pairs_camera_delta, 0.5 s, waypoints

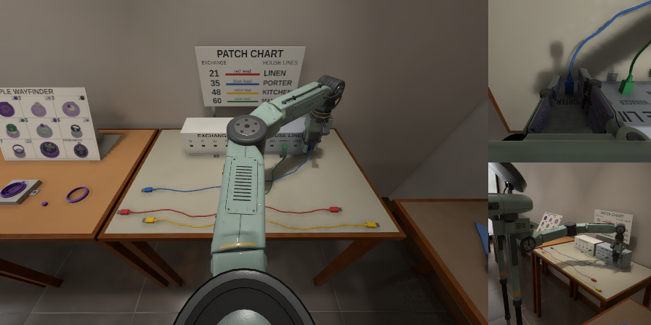R 278 -68 754, 0 71 70, -100 1 -1, 30. Base. Head 0 45. Camera 551, 0 -71 -70

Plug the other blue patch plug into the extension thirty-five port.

position x=-24 y=-8 z=-36 rotation rx=-0.1 ry=-2.6 rz=-2.6 | base forward=+0 left=+0 turn_left=+0.0
